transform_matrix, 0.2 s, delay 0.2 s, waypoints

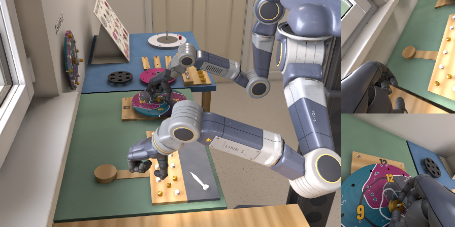R 469 -215 29, -1 1 -100, 90 -44 -1, 9, tips 18 30 106, 18 63 108, 7 44 63, -10 41 57, -22 41 52. L 447 365 140, 0 0 -100, -85 53 0, 12, tips 17 -28 107, 18 -66 108, 6 -43 74, -10 -40 66, -22 -39 60. Base. Camera 358 1080 760, 4 -85 -52, -100 -5 -1
right matrix: 0.441 0.897 -0.006 0.469 0.897 -0.441 0.006 -0.215 0.003 -0.008 -1.000 0.029; gripper: 0.009; thumb: 0.018 0.030 0.106; index: 0.018 0.063 0.108; middle: 0.007 0.044 0.063; ring: -0.010 0.041 0.057; little: -0.022 0.041 0.052
left matrix: -0.530 -0.848 -0.003 0.447 -0.848 0.530 0.001 0.365 0.001 0.003 -1.000 0.140; gripper: 0.012; thumb: 0.017 -0.028 0.107; index: 0.018 -0.066 0.108; middle: 0.006 -0.043 0.074; ring: -0.010 -0.040 0.066; little: -0.022 -0.039 0.060
base: 0.000 0.000 0.000

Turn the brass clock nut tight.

right matrix: 0.814 0.581 -0.004 0.469 0.581 -0.814 0.002 -0.215 -0.003 -0.004 -1.000 0.027; gripper: 0.000; thumb: 0.017 0.032 0.106; index: 0.018 0.061 0.107; middle: 0.007 0.045 0.063; little: -0.022 0.042 0.051
left matrix: -0.530 -0.848 -0.003 0.448 -0.848 0.530 0.000 0.365 0.002 0.003 -1.000 0.140; gripper: 0.013; index: 0.017 -0.066 0.108; ring: -0.010 -0.041 0.065; little: -0.021 -0.040 0.060
